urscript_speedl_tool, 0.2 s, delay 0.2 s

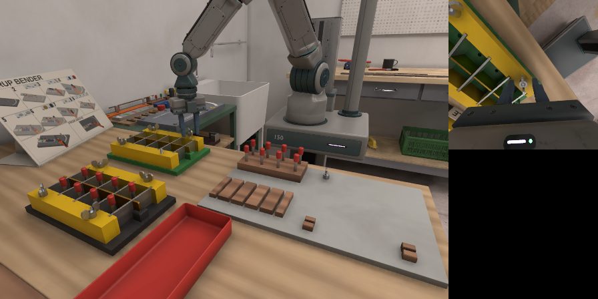R -127 293 833, 0 100 0, 90 0 44, 38. Base. Camera 371, -1 40 92, 100 3 0

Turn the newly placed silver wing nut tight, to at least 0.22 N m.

speedl(in_tool([0.046, 0.036, -0.032, 0.00, 0.00, -0.13]), a=5)
rq_move(168)
set_base([0.000, 0.000, 0.00])
